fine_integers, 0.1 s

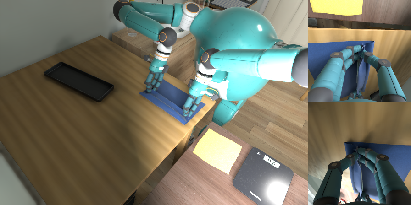R 435 -101 23, 35 5 -94, -93 -13 -35, 0, tips 0 -9 146, 12 3 147, -12 3 148. L 406 94 22, 36 5 -93, 92 15 36, 0, tips 0 8 146, 12 -4 147, -12 -4 148. Base. Camera 864 375 622, -47 -49 -73, -76 64 6
43453,-10124,2297,-21537,18672,-3358,0,0,-912,14624,1152,327,14686,-1152,343,14754,40596,9379,2226,18659,21822,4046,0,0,817,14611,1151,-380,14688,-1151,-398,14799,0,0,0

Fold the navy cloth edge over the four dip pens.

43453,-10119,2297,-21558,18664,-3480,1585,0,-1912,14524,1152,1827,14686,-1151,1843,14654,40606,9379,2231,18659,21822,4045,1561,0,1917,14611,1151,-1780,14688,-1151,-1798,14699,6,3,4
